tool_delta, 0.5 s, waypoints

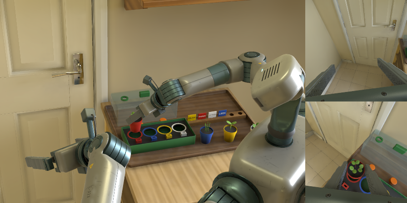R -14 1126 1570, -48 76 44, 68 0 74, 53. L -201 807 966, -56 54 63, 77 6 63, 128. Base. Camera 1248, 3 56 83, 100 -5 0

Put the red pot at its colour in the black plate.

R494499507501500500497 L500501499500500500500 B500500500
